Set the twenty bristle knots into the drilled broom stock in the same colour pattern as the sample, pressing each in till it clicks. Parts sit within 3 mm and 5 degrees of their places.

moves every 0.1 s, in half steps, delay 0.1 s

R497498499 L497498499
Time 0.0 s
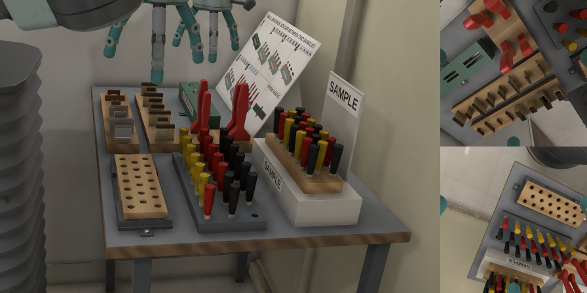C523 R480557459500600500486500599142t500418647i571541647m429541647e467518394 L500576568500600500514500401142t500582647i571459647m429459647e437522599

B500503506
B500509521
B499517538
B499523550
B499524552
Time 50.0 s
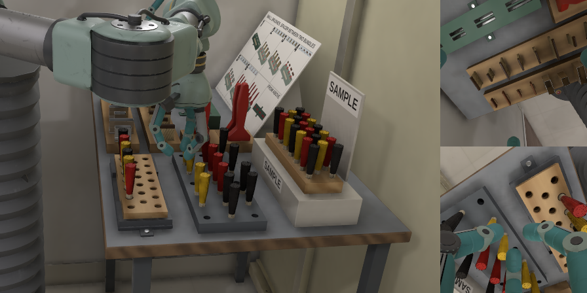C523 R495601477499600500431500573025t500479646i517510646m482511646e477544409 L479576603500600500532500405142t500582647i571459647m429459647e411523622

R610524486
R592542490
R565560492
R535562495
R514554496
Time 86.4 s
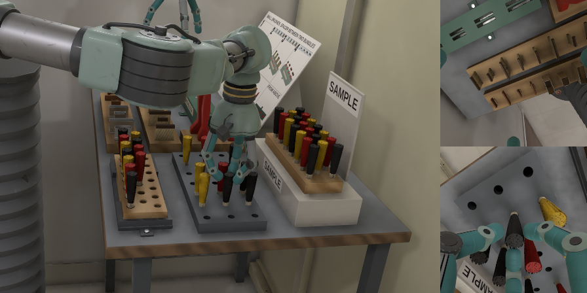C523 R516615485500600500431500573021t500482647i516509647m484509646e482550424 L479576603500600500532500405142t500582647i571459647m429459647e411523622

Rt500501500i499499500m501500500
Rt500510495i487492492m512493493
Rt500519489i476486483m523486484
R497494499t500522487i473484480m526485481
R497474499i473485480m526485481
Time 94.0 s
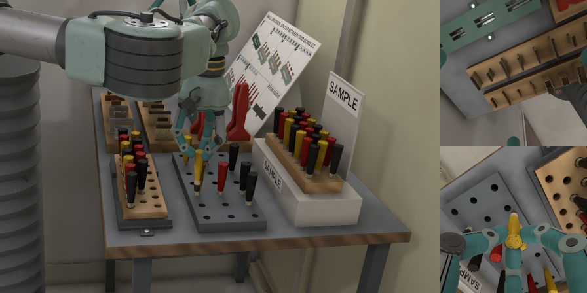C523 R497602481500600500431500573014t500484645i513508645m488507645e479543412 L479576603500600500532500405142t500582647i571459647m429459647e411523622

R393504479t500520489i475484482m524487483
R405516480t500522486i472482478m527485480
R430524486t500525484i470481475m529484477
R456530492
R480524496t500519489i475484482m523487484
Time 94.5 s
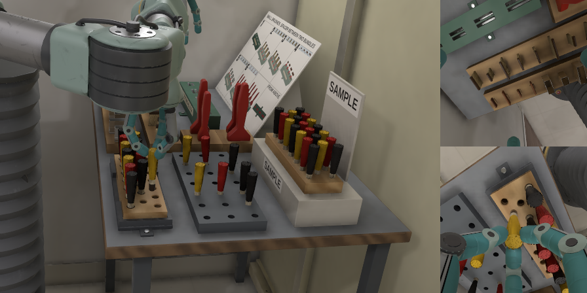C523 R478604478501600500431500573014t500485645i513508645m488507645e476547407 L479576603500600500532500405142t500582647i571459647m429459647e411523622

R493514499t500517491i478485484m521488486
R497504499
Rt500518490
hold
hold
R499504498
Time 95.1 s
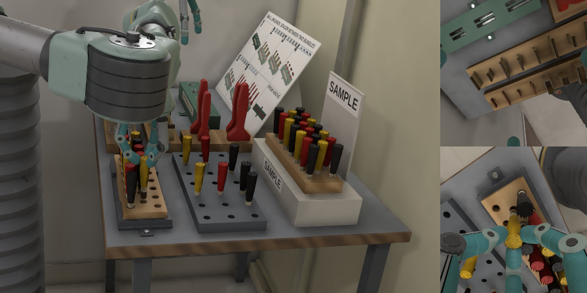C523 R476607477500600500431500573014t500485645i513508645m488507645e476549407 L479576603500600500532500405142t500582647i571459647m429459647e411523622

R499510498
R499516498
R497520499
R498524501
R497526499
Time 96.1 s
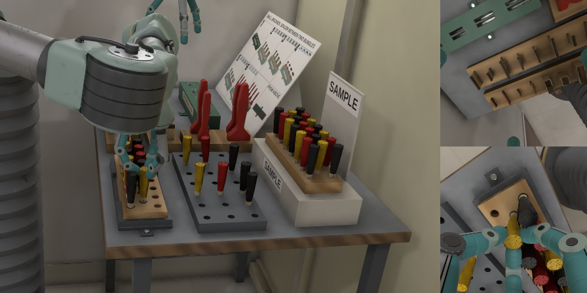C523 R477613477500600500431500573014t500485645i513507645m488507645e476552407 L479576603500600500532500405142t500582647i571459647m429459647e411523622

Rt500527482i467481472m532482472
Rt500528482i466480471m533481471
R497514499t500528481i466480470
R497510499t500515492i480488488m519489488
R497502499t500499500i499500500m501500500
R497498499t500498500i501500500m499501500
R497496499t500498500i501501500m499501500
R497484499
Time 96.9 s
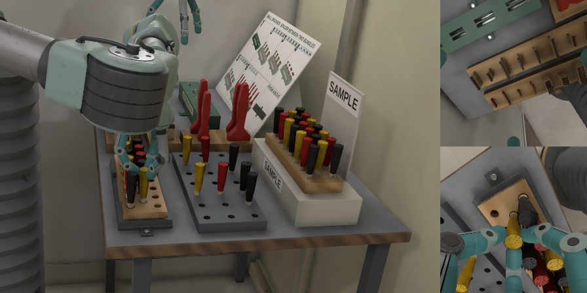C523 R477613477500600500431500573017t500483645i515508645m487508645e476552407 L479576603500600500532500405142t500582647i571459647m429459647e411523622

R497466499
R507448510
R527442529t500501500
R549452554t500499500i501500500m498501500
R569468572t500498501i502501501m496502501
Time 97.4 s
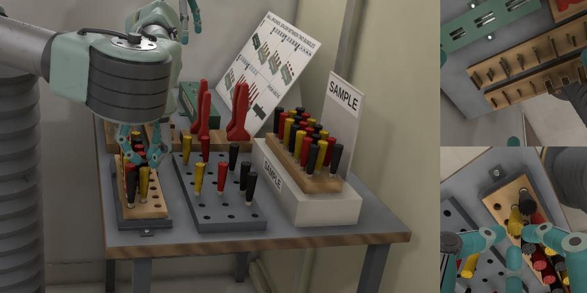C523 R478607479500600500431500573018t500482645i515509645m487508645e477548409 L479576603500600500532500405142t500582647i571459647m429459647e411523622

R580484582t500497501i503501501
R584492587m497501501
R584496587t500498501i502501501m498501501
R582496587
R582498587
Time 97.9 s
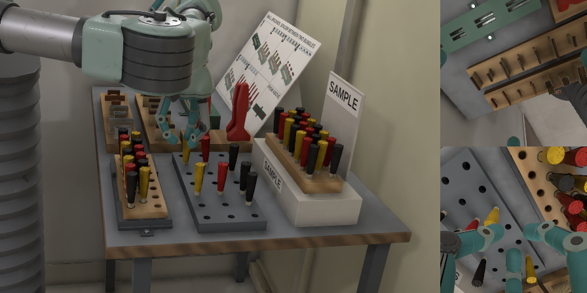C523 R497603498499600500431500573025t500479646i518510646m482510646e484545431 L479576603500600500532500405142t500582647i571459647m429459647e411523622

R582498587
R584502587
R583512583
R568530570
R546552547
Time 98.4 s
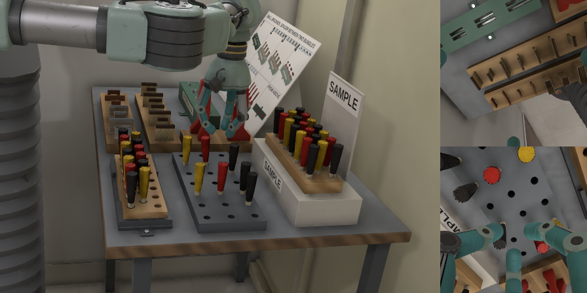C523 R515604516499600500431500573026t500479647i518510647m482510646e485544455 L479576603500600500532500405142t500582647i571459647m429459647e411523622

R524560524
R508554507
R502536499
hold
R498506496
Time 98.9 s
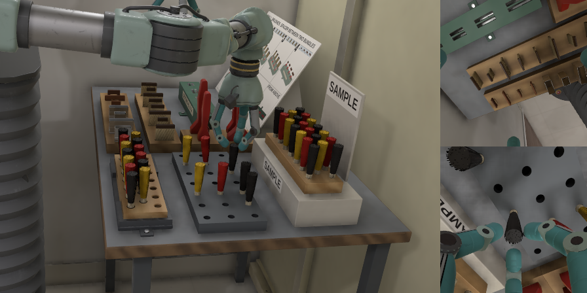C523 R519614521500600500431500572026t500479647i518511647m482510646e484550460 L479576603500600500532500405142t500582647i571459647m429459647e411523622

R497500497
hold
hold
Rt500504500i496498500m503498500
Rt500505500
Rt500505500i495497500m504498500
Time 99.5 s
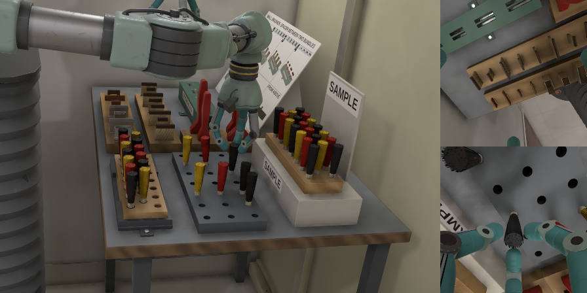C523 R519615521500600500431500573023t500481647i517510647m483510646e484550460 L479576604500600500532500405142t500582647i571459647m429459647e411523622

Rt500504500i496498500m504498500
Rt500510495i487492492m512493493
Rt500517490i478487485m521488486
R499494498t500516491i480488486m519489487
R499474498t500513493i482489489m516491490
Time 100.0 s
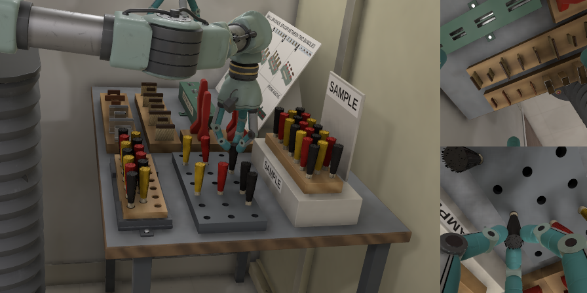C523 R519615521500600500431500573015t500485646i514508646m487507645e484550460 L479576604500600500532500405142t500582647i571459647m429459647e411523622

R497448497t500514493i481488488m517491490
R489416496t500515492i481488487m517490489
R480396494m518490489
R453390493
R423398496
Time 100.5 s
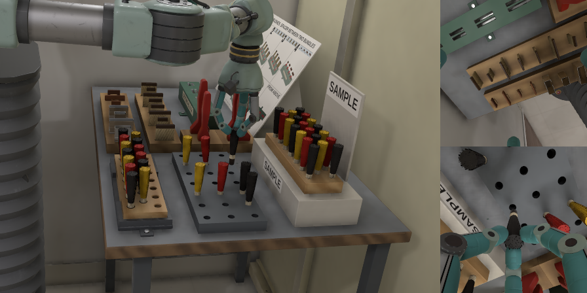C523 R518604521500600500431500573015t500485646i513508646m487507645e485543458 L479576603500600500532500405142t500582647i571459647m429459647e411523622

R393422503
R375450511t500517490i478486484m521489486
R363480517t500520489i475484482m523487484
R360502521t500522487i473483479m526486481
R364528515
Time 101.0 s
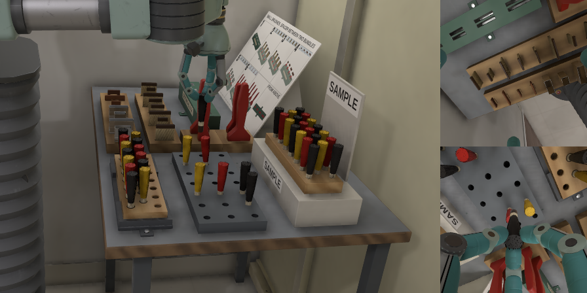C523 R494589523501600500431501573014t500485645i513508646m487507645e485536453 L479576603500600500532500405142t500582647i571459647m429459647e411523622

R374548510
R403568501i473482478
R434576495t500517491i479485485m520489487
R464570494t500515492i481486487m518491489
R482554495
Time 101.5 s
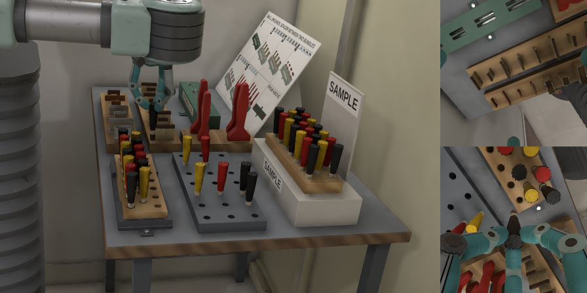C523 R473602525501600500431501573014t500485646i513508646m487507645e485547456 L479576604500600500532500405142t500582647i571459647m429459647e411523622

R494532496
hold
hold
Ri480487486m518490489
hold
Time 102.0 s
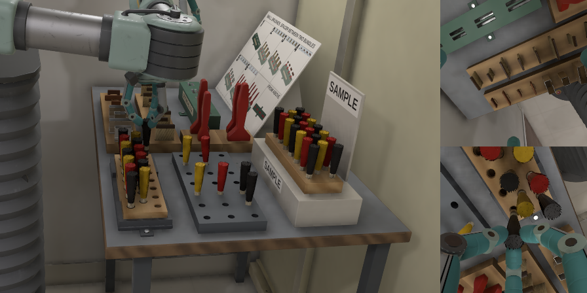C523 R472607524500600500431500573014t500485646i514508646m487507645e485550455 L479576604500600500532500405142t500582647i571459647m429459647e411523622

hold
R499502498
R498508496
R498516496
R498520496
R498524496
R499526498
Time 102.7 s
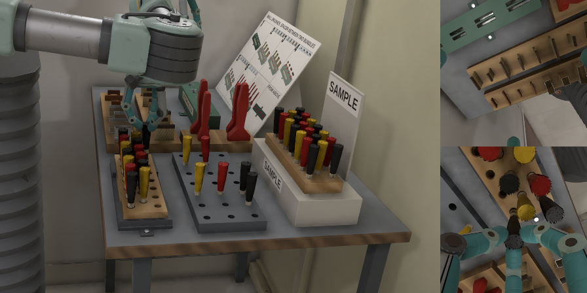C523 R472610524500600500431500573014t500485646i514508646m487507645e484551455 L479576604500600500532500405142t500582647i571459647m429459647e411523622

R499524498
R497520499
R497516497t500517490i478485484m520489487
Rt500520488i475483481m523487484
Rt500524485i471481477m527485480
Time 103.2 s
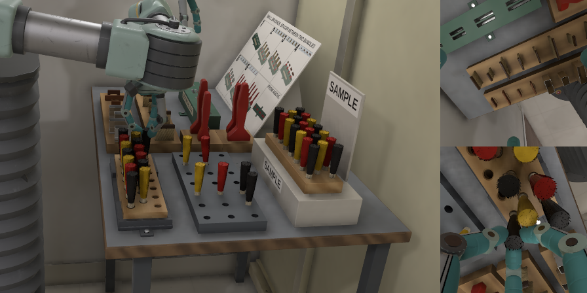C523 R472613524501600500431500573014t500485645i513508645m488507644e484554455 L479576603500600500532500405142t500582647i571459647m429459647e411523622

Rt500527482i468479472m530484475
Rt500528481i466479470m532483474
Rt500529481i465478469m532482473
R498508496t500515492i480487487m518490489
R498502496t500499500i500499500m500500501
R498496496t500498500i501500500m499501500
R497496497t500498500i501501500m498501500
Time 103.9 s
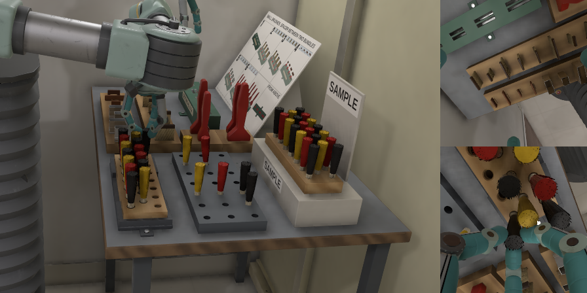C523 R472613524500600500431500573016t500484645i515508645m487507645e484554455 L479576603500600500532500405142t500582647i571459647m429459647e411523622

R497482497
R498462496
R515444500
R546440505
R580452511t500499501i502500501m498501501
